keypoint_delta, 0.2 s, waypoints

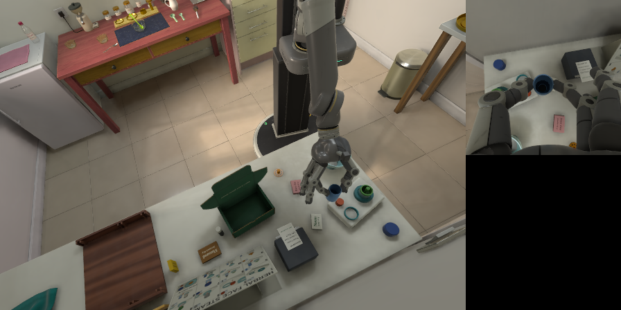R 219 741 311, 10 76 -65, -99 0 -15, 32, tips 0 -29 175, 30 94 176, 0 26 177, -30 95 177. Base. Camera 951, -13 84 53, 99 15 0

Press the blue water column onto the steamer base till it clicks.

R525518494479500494507500502t500522492i500500500m500465485r500500500
